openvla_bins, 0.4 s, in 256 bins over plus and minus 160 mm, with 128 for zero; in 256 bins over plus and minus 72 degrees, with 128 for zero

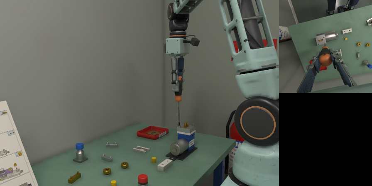R 152 -30 984, 2 99 17, -56 15 -82, 30. Base. Camera 402, -2 -99 -16

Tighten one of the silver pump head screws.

130 128 124 126 39 113 39 128 128 128
